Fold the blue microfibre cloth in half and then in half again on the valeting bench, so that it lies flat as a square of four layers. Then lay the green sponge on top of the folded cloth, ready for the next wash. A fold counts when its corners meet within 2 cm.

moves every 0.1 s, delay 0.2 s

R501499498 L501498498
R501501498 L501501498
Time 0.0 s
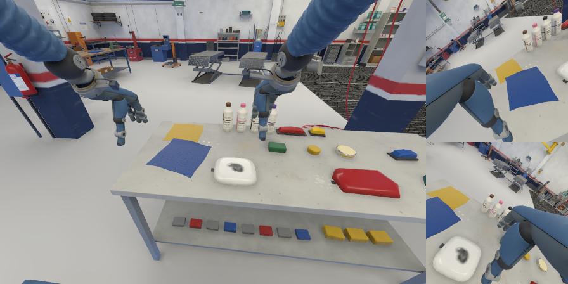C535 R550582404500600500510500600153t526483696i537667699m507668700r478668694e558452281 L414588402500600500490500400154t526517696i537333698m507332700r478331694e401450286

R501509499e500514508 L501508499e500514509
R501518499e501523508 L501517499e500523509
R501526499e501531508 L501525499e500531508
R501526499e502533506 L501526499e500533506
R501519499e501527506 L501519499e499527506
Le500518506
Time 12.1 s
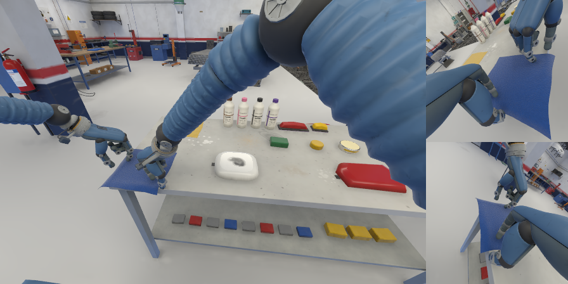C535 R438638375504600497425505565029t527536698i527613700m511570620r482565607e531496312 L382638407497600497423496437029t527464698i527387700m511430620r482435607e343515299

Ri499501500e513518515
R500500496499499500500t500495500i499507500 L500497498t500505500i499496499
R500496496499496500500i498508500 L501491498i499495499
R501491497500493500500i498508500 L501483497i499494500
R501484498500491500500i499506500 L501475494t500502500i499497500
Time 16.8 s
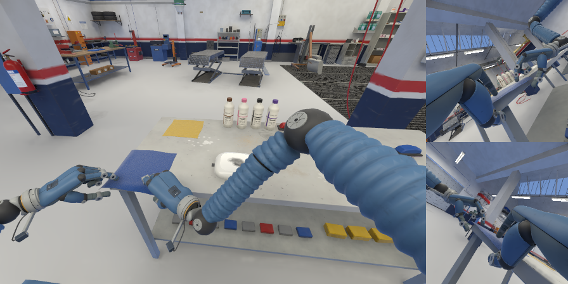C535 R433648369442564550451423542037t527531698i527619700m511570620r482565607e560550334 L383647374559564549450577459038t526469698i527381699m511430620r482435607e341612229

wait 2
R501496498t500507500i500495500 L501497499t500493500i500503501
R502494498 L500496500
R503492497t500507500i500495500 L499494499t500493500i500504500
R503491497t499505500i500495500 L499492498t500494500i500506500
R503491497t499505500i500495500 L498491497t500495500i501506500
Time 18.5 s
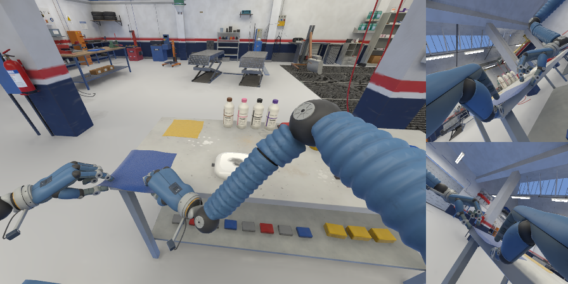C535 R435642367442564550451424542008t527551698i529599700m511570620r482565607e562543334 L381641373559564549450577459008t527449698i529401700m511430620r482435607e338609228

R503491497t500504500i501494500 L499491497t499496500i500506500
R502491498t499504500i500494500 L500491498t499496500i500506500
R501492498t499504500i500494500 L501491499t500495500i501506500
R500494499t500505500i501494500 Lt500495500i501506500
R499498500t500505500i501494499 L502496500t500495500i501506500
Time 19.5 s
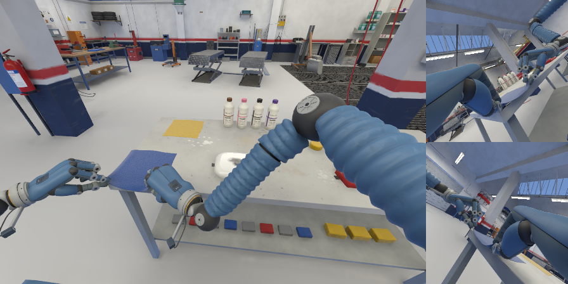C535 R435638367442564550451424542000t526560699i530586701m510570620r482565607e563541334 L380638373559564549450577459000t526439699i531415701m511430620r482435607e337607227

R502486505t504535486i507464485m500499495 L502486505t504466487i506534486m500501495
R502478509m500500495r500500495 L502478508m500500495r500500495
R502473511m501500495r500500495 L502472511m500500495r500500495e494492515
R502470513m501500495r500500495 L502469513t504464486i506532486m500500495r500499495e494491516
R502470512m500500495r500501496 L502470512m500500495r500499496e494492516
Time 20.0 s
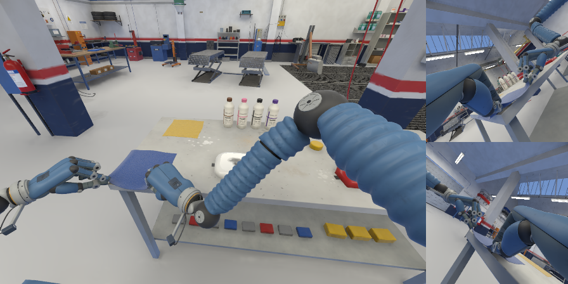C535 R435635369442564550451423542000t527563699i531583700m511569613r482565600e564536334 L381634375559564548450577459000t526440699i531418700m511431613r482435600e336605229

R502477509m500500495r500501496 L502477509m500500495r500499496
Rm500500495r500501496 Lm500500495r500499496
Rm500501496r500501496 Lm501499496r500499496
Rm500501497r500502497 Lm500499497r500498497
Rm500502497 Lm500498497
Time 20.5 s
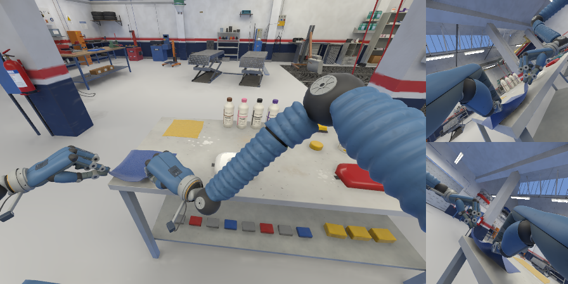C535 R435626373442565550451424542000t527563699i531583700m511570605r482566593e566530333 L381626379559565548450576459000t526440699i531418700m511430605r482433593e334602232

Rr499502498 Lr500498499
hold
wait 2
R502499500
hold
hold
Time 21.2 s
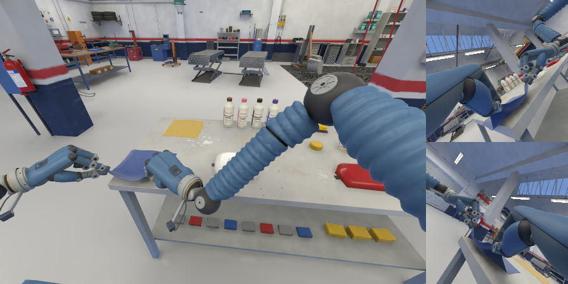C535 R435626373442564550451423542000t527563699i531583700m511572601r481569590e566530333 L381626379559564549450577459000t526440699i531418700m511428601r482431590e334603232

hold
hold
Le498497505
Le494489505
Le490482505
Le488478506
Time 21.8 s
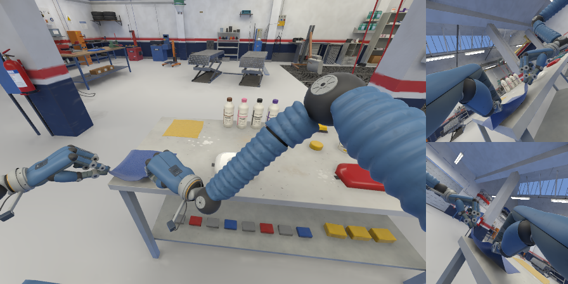C535 R435626373442564550451423542000t527563699i531583700m511572601r481569590e566530333 L381626379559564549450577460000t526440699i531418700m511428601r482431590e333602232

Le488477506
Le488476507
Le489476508
Le489476508
Le490476509
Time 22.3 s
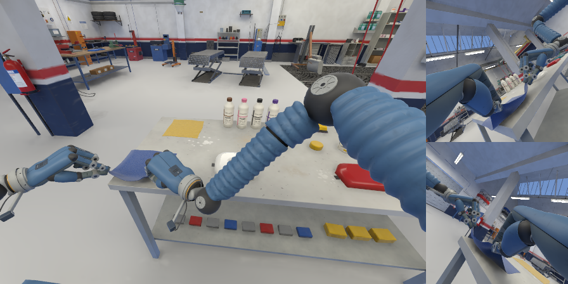C535 R435626373442564550451423542000t527563699i531583700m511572601r481569590e566530333 L381626379559564549450577460000t526440699i531418700m511428601r482431590e329593232

Le490476510
Le491476510
Le491477511
Le492477511
Le492477512
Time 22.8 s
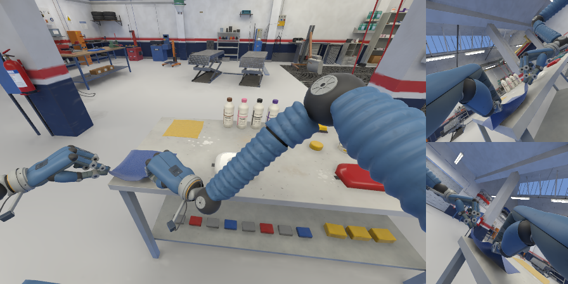C535 R435626373442564550451423542000t527563699i531583700m511572601r481569590e566530333 L381626379559564549450577460000t526440699i531418700m511428601r482431590e325584234

Le493477512
Le493476513
Le494477513
Le494476515
Le495477514
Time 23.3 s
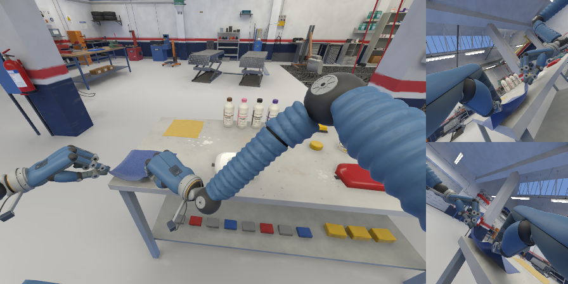C535 R435626373442564550451423542000t527563699i531583700m511572601r481569590e566530333 L381626379559564549450577460000t526440699i531418700m511428601r482431590e322575236

Le495477515
Le496478515
Le496477516
Le497479514
Le497478516
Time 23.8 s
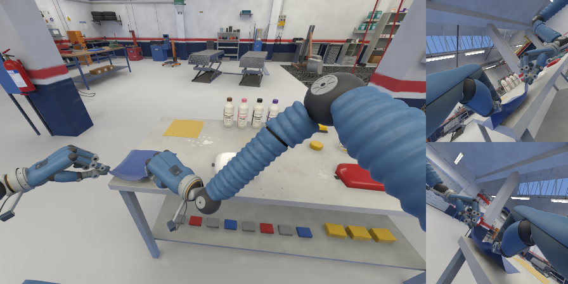C535 R435626373442564550451423542000t527563699i531583700m511572601r481569590e566530333 L381626379559564549450577459000t526440699i531418700m511428601r482431590e321567239

Le498481515
Le498480516
Le498480516
hold
Le499483516
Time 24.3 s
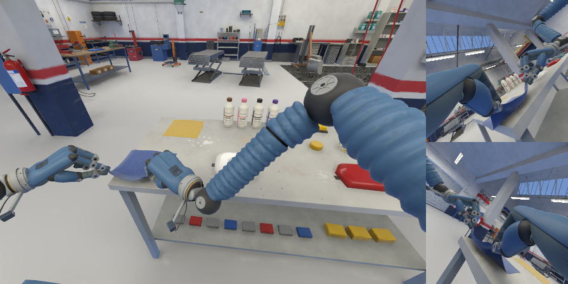C535 R435626373442564550451423542000t527563699i531583700m511572601r481569590e566530333 L381626379559564549450577460000t526440699i531418700m511428601r482431590e320562241

hold
Le499483516
hold
hold
Le499487514
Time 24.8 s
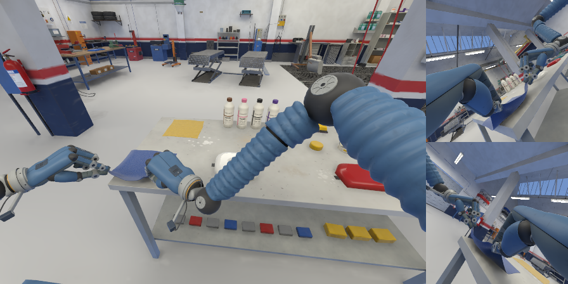C535 R435626373442564550451423542000t527563699i531583700m511572601r481569590e566530333 L381626379559564549450577459000t526440699i531418700m511428601r482431590e319557244

hold
hold
Le500491514
hold
hold
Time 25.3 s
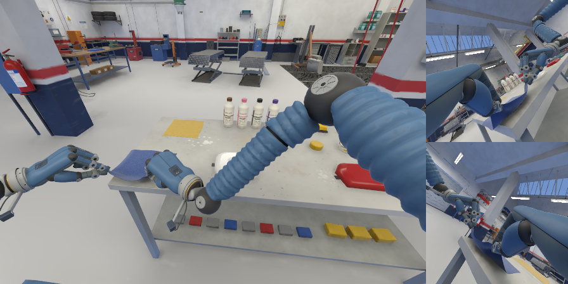C535 R435626373442564550451423542000t527563699i531583700m511572601r481569590e566530333 L381626379559564549450577460000t526440699i531418700m511428601r482431590e319554245

Le500494513
hold
hold
Re497502499 Le501494512
hold
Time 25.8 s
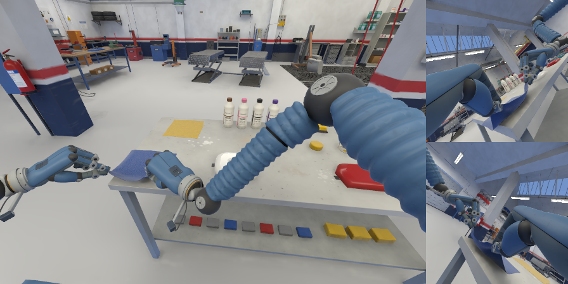C535 R435627373442564550451423542000t527563699i531583700m511572601r481569590e566530333 L381626379559564549450577459000t526440699i531418700m511428601r482431590e319553246

hold
hold
Le500496511
hold
hold
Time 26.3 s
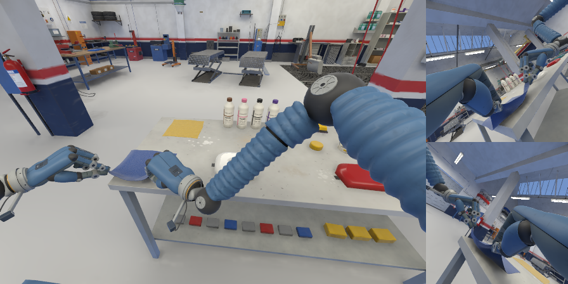C535 R435626373442564550451423542000t527563699i531583700m511572601r481569590e566530333 L381626379559564549450577459000t526440699i531418700m511428601r482431590e319551247

hold
Re497503499 Le501497511
hold
R501497500499500500500 L501497500499500500500
R503493506496500501500e507500500 L503493506495500500500
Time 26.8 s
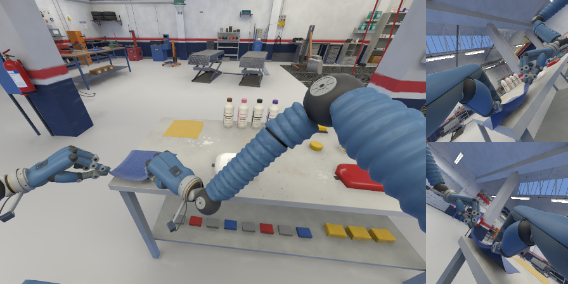C535 R435627373442564550451423542000t527563699i531583700m511572601r481569590e566530333 L381626379559564549450577459000t526440699i531418700m511428601r482431590e319551248

R505489514491500501500 L504488515491500501500
R507485523486500502500 L505483525486500502500
R509483530482500502500 L505481533482500503500
R510485534479500502500 L505484538480500503500
R510487536478500502500e514491499 L505487540479499503500e508505543
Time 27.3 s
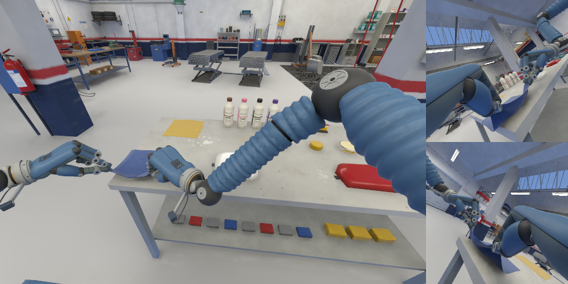C535 R437624379441569542452428551000t527563699i531583700m511572601r481569590e572526333 L382623385559571539449570450000t526440699i531418700m511428601r482431590e320550252

R510490537479500503500e522498499 L506491542479499502500
R511493537479500503500e521508501 L506494542479498502500
R511495538479500503500e520515502 L507495544479498502500
R512497539479501502500e517521503 L507497543479498503500
R512500538479501502500e514528504 L507499542480499503500
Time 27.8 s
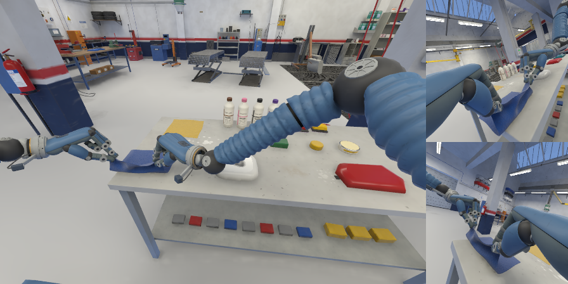C535 R439621392439577520453445569000t527563699i531583700m511572601r481569590e581524332 L384621399557580517447552433000t526440699i531418700m511428601r482431590e323551268

R512504536479501503500e511535505 L506504541479499504500e530505569
R511510534479501503500e506543505 L506508540480499504500
R511516533479501503500 L506513539479498504500
R510521532479502503500 L506517538479498504500
R509522530481502503500 L506518536480499504500
